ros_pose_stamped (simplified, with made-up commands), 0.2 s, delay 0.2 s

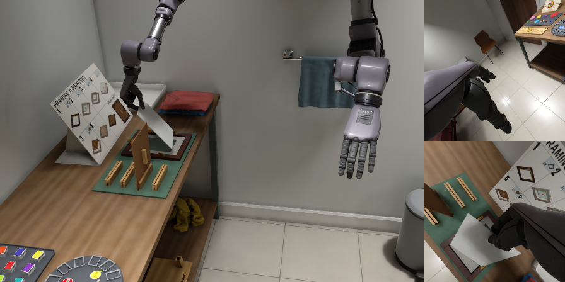R 212 -490 201, -22 46 -86, 46 -73 -51, 0, tips 15 42 124, 21 53 125, 5 52 125, -12 43 55, -28 40 51. L 540 353 354, 0 0 -100, -100 0 0, 96, tips 15 12 123, 26 -105 124, 5 -106 125, -16 -106 122, -40 -102 103. Base. Camera 1557 470 996, -77 -38 -51, -42 91 -4
right_pose: {position: {x: 0.2123, y: -0.4896, z: 0.2014}, orientation: {x: -0.928, y: -0.262, z: 0.047, w: 0.259}}
right_gripper: {position: 0.0000}
right_thumb: {thumb_x: 0.0154, thumb_y: 0.0423, thumb_z: 0.1235}
right_index: {index_x: 0.0209, index_y: 0.0531, index_z: 0.1251}
right_middle: {middle_x: 0.0050, middle_y: 0.0521, middle_z: 0.1248}
right_ring: {ring_x: -0.0118, ring_y: 0.0429, ring_z: 0.0554}
right_little: {little_x: -0.0278, little_y: 0.0403, little_z: 0.0505}
left_pose: {position: {x: 0.5397, y: 0.3531, z: 0.3536}, orientation: {x: -0.707, y: 0.707, z: 0.000, w: 0.000}}
left_gripper: {position: 0.0960}
left_thumb: {thumb_x: 0.0150, thumb_y: 0.0120, thumb_z: 0.1231}
left_index: {index_x: 0.0259, index_y: -0.1054, index_z: 0.1244}
left_middle: {middle_x: 0.0050, middle_y: -0.1062, middle_z: 0.1253}
left_ring: {ring_x: -0.0161, ring_y: -0.1064, ring_z: 0.1217}
left_little: {little_x: -0.0397, little_y: -0.1020, little_z: 0.1032}
base: {forward: 0.0000, left: 0.0000, turn_left: 0.000}

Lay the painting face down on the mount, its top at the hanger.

right_pose: {position: {x: 0.2102, y: -0.4874, z: 0.1769}, orientation: {x: -0.926, y: -0.276, z: 0.045, w: 0.253}}
right_thumb: {thumb_x: 0.0215, thumb_y: 0.0779, thumb_z: 0.1026}
right_index: {index_x: 0.0190, index_y: 0.0314, index_z: 0.1135}
right_middle: {middle_x: 0.0050, middle_y: 0.0344, middle_z: 0.1135}
right_ring: {ring_x: -0.0117, ring_y: 0.0430, ring_z: 0.0553}
right_little: {little_x: -0.0276, little_y: 0.0404, little_z: 0.0505}
left_pose: {position: {x: 0.5398, y: 0.3529, z: 0.3536}, orientation: {x: -0.707, y: 0.707, z: 0.000, w: 0.000}}
base: {forward: 0.0001, left: 0.0000, turn_left: 0.000}
